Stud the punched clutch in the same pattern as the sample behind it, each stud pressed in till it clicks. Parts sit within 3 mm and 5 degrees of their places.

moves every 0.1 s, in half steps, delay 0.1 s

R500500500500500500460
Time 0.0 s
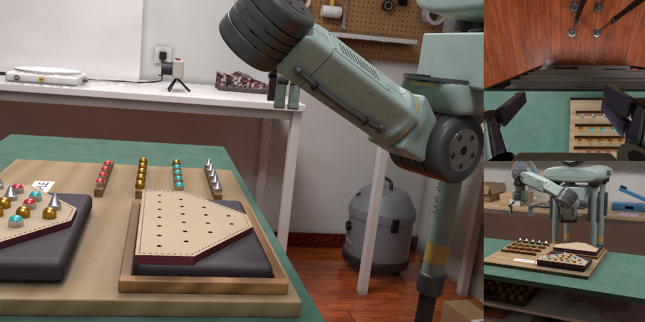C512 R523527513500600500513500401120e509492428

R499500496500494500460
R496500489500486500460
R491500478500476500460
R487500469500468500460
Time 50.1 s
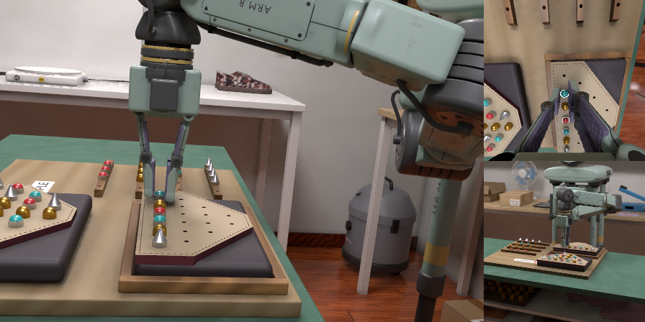C512 R479546416500600500600500510013e559503379

R500522500
R500528500
R500530500
hold
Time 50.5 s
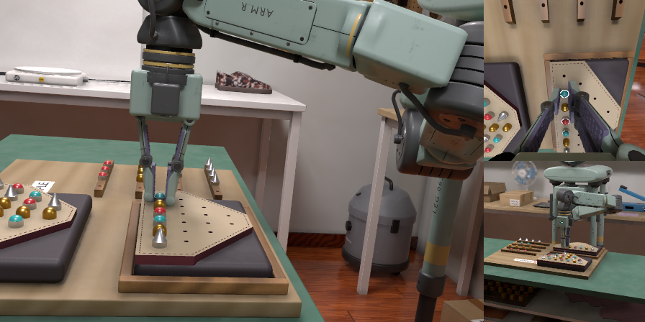C512 R479547416499600500600501510013e560504379

hold
R500512500
R500502500500502498510
R500500500500502498505
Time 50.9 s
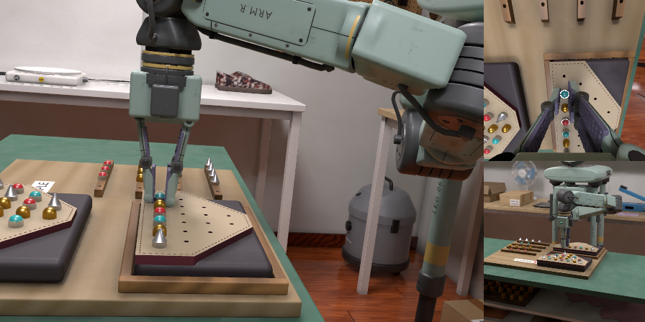C512 R479547416500600500600500510012e560504379

hold
hold
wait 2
R500488502
R500474502
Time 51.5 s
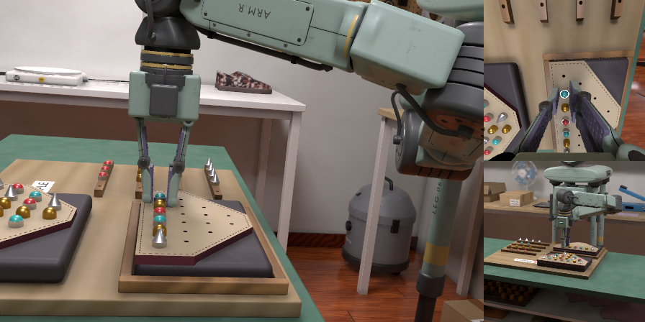C512 R479547416500600500600500509018e559504379

R502464511
R508462526500500500508
R518472552
R526486575
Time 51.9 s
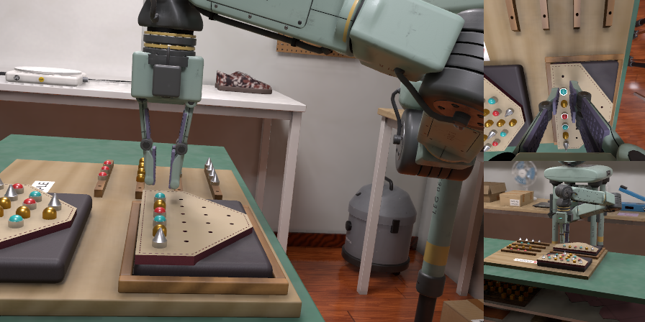C512 R480540419500600500600500509019e559500380

R530496588
R533500595
R535500597
R535500597
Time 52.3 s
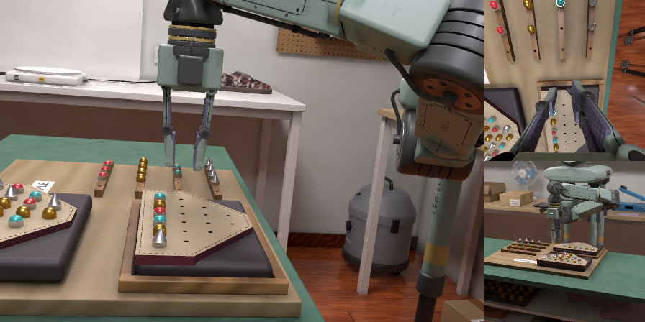C512 R486538435500600500600500509026e556496383

R531504592
R527510581e457508513
R525518571e456518511
R518522554e468510509
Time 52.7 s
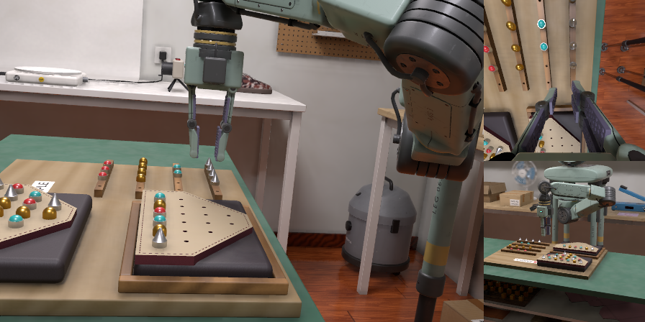C512 R492539455500600499600500509026e549494387

R512522536e481502507
R508520524
R504516511
R501510504
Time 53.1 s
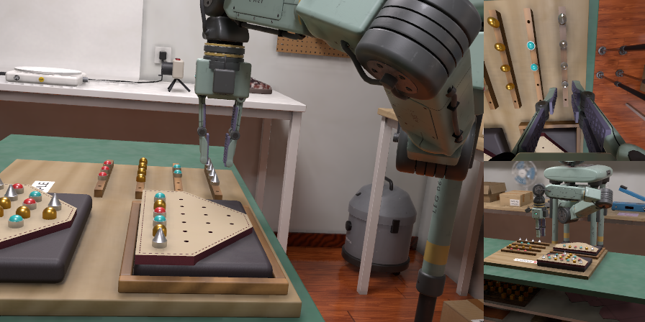C512 R495544463500600500600500509026e544495388

R500504500
hold
hold
hold
hold
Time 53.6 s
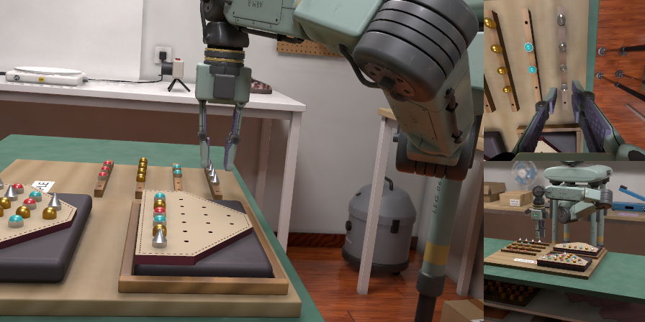C512 R496545464500600500600500509026e544495388

R500514500
R500526500500500502500
R500530500
R498524500
R500516500
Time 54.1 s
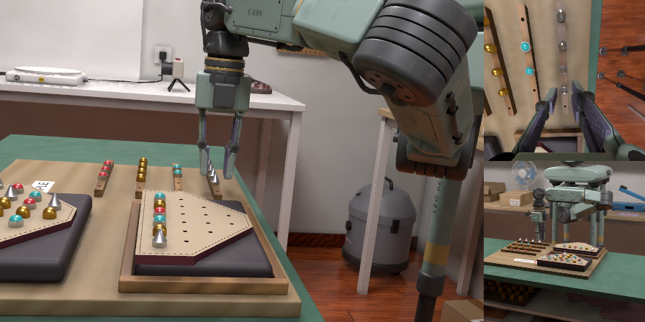C512 R495549464500600500600500509026e544497388

R500508500500500500474
R500504500
R500504500
hold
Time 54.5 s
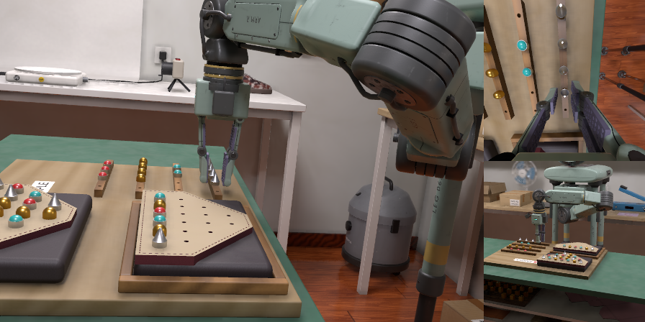C512 R495551464500600500600500509021e544498387

hold
hold
hold
R500488500
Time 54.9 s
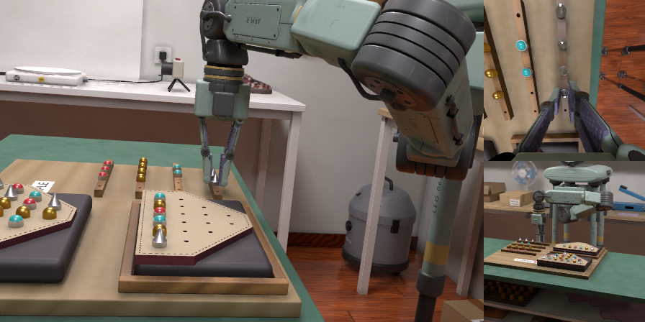C512 R495552464500600500600500509013e544498387

R498472498
R495456491
R491448480
R481446454
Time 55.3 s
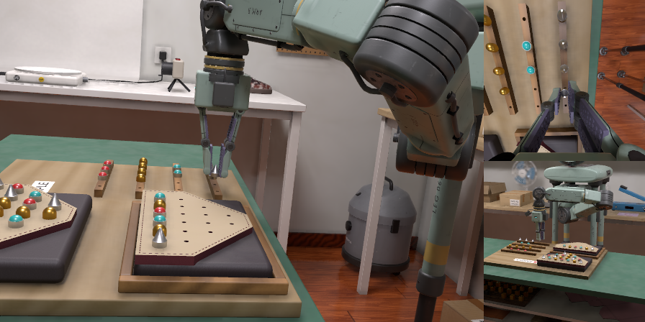C512 R495547463500600500600500509013e544496388

R471454430
R462474413
R457490402
R459500404
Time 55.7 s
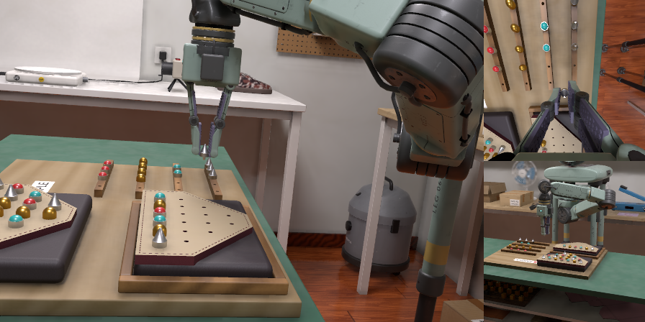C512 R491538453500600501600500509013e549497385

R460500408
R466502421
R472502437
R479502454
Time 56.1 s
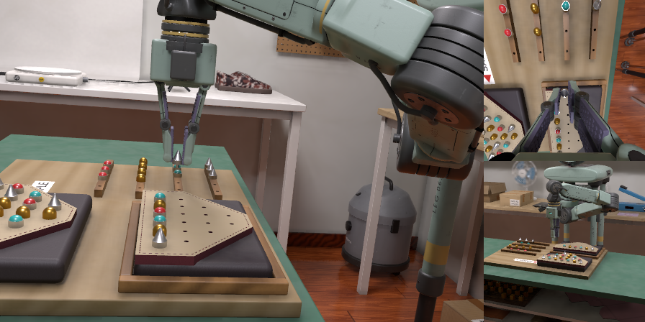C512 R482537432500600501600500509013e553501382

R485502467
R493504481
R496504489
hold
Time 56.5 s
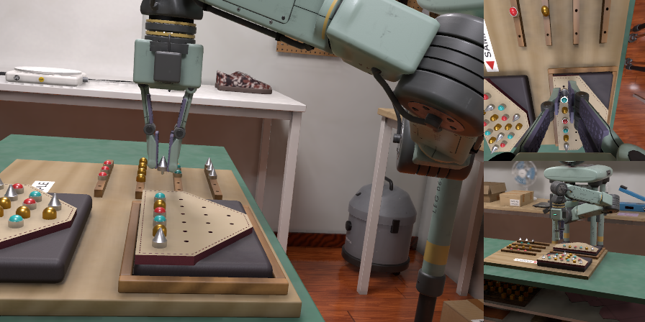C512 R478538424500600500600500509013e554503381

hold
hold
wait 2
R500514500
R498528500
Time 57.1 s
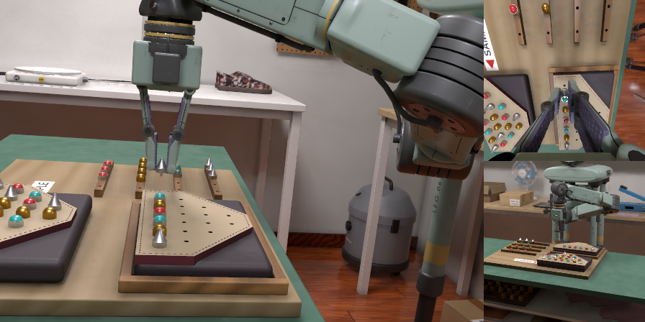C512 R478538424500600500600500509013e554503381

R498534500
R500530500
R502524500500498500500
R500520500
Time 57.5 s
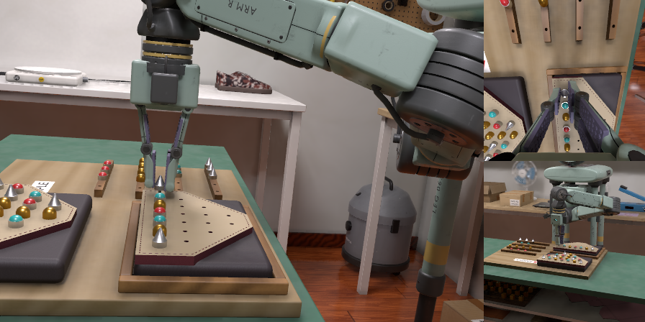C512 R478545424500600500600500509013e554506380

R500520500
R500522500
R500528500
R500530500
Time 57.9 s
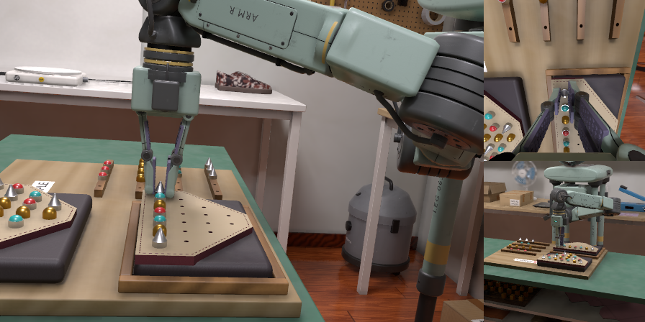C512 R478546424499600500600501510013e554507379

hold
hold
R500512502
R500502502500500498510
R500498502500500498505
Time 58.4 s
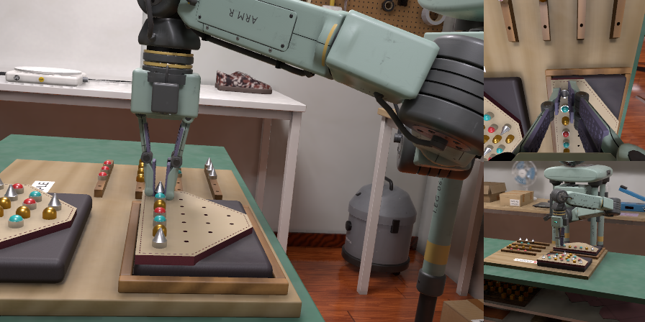C512 R478547423499600500600501510013e554507379

hold
hold
hold
hold
R500492500
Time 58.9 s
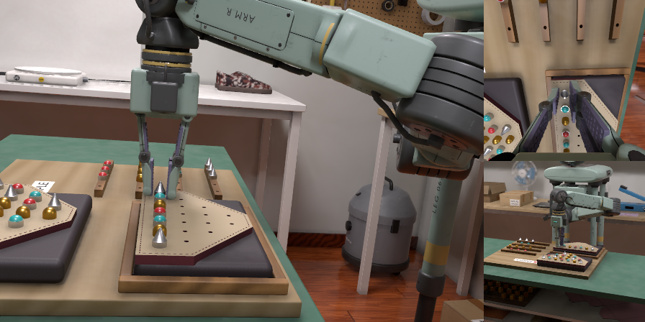C512 R478547424500600500600500510018e554507380

R500482500
R498470502
R495464505500500500508
R486470524500492500500
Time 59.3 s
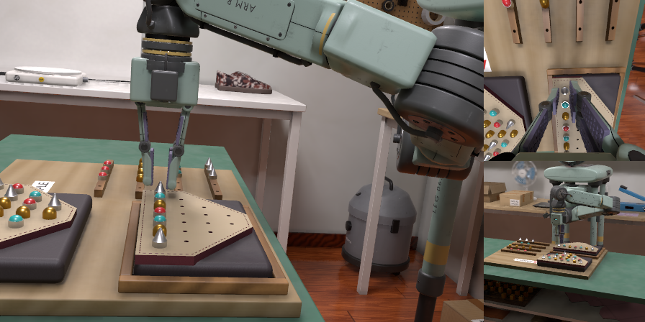C512 R478542424500600500600500510018e554505380

R477480543500482500500
R471490556500474500500
R468496560500468500500
R466500561500466500500
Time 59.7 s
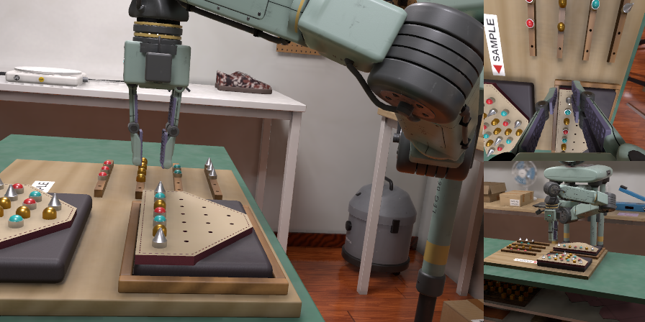C512 R473538433500600500597500524026e547500384

R466500561500464502500
R466500561500464502500
R468500562500464500500
R466500561502464500500
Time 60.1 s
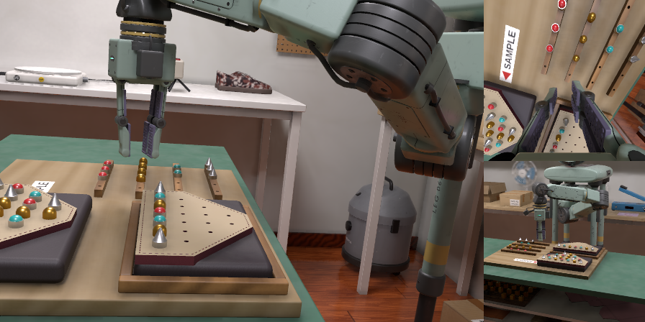C512 R467538444500600500589500545026e538496392

R466500561502464502500
R466500561500464502500
R466500561500466500500e448508542
R466502561500466500500e448514542
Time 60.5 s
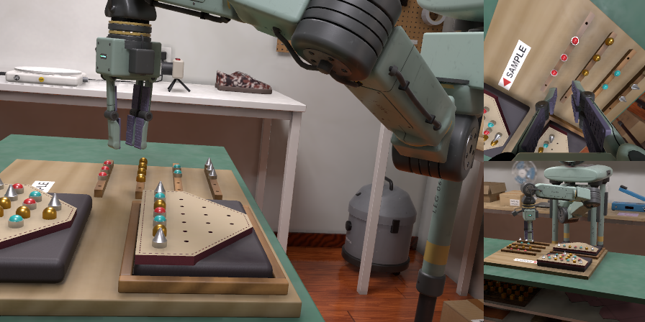C512 R459538458500600500572500569026e529492401

R466506559500464500500e454510543
R470510558500464502500e464496545
R473514554500464502500
R477518543500466500500
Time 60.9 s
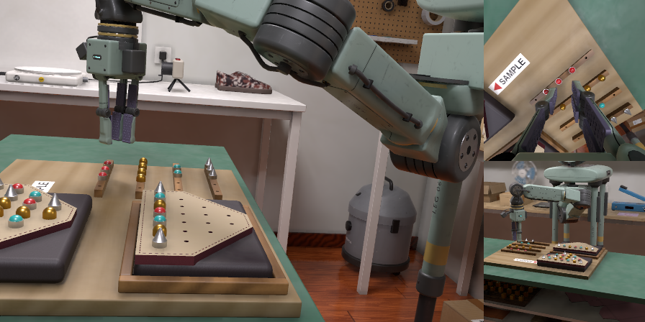C512 R453539469500600500555500583026e519494410

R480520533502470500500
R489518520502476502500
R494516511500480502500e489516502
R497512506500488500500e488522500
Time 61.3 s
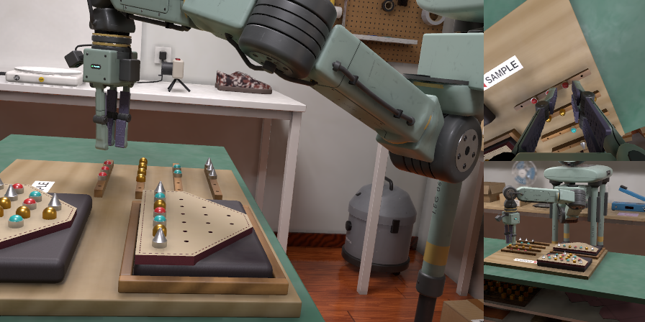C512 R448544477500600500534500594026e514494416

R498508502500494500500e490522496
hold
hold
hold
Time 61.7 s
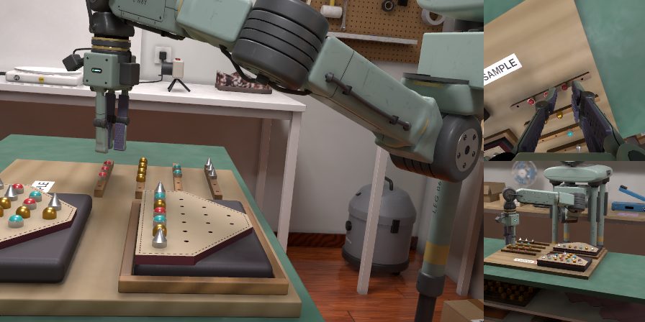C512 R448545477500600500530500595026e513498415

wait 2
R500514500500498500500
R500528500
R500532500
R500524500
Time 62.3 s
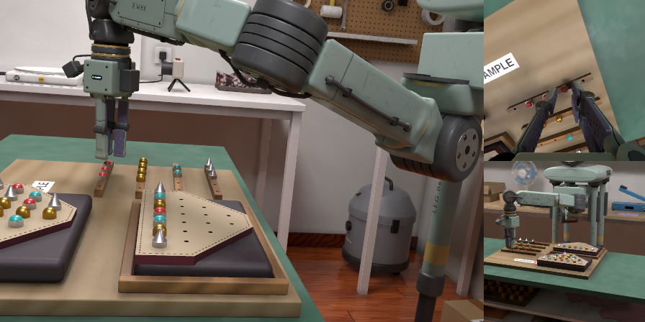C512 R448548477500600500529500596026e512499415

R500514500
R498508498500500500474
R498506498
R500504500
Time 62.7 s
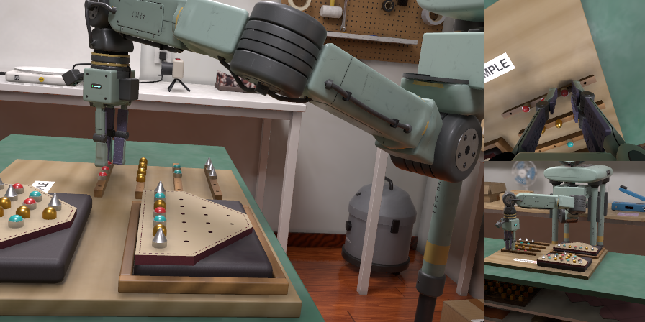C512 R448551477500600500529500596022e512500414

hold
hold
hold
R500488500
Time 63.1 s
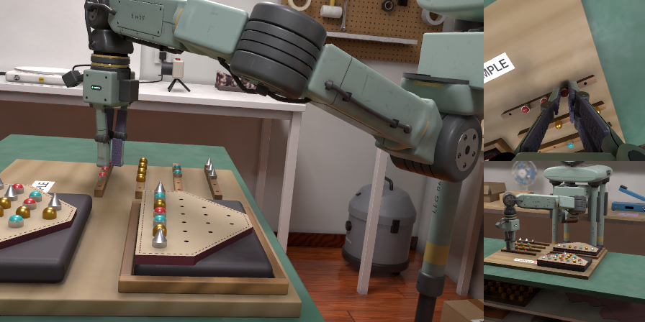C512 R448552477500600500529500596013e512501414

R500472498
R504454490
R509446479
R522446455
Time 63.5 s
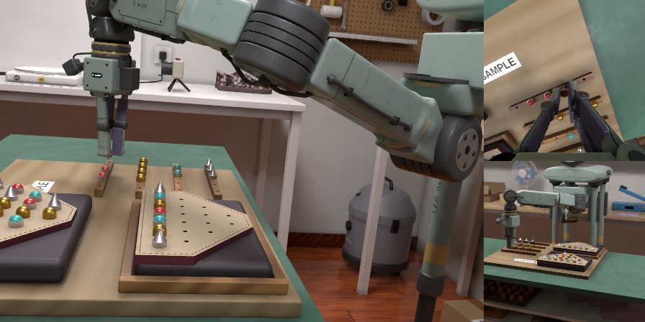C512 R448547477500600500529500596013e513498415

R532456430
R541472409
R545490400
R545500400
